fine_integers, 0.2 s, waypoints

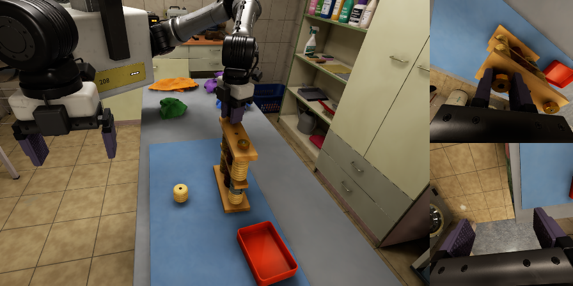R 523 -334 315, 0 0 -100, 59 81 0, 94. L 551 59 236, 0 0 -100, 97 -24 0, 29. Camera 878 -426 553, -50 64 -58, 76 64 5
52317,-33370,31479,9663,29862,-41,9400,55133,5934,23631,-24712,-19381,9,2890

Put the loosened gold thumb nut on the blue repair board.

52354,-33413,31525,9580,29883,-42,9400,55186,5867,23975,-20226,-24128,49,3
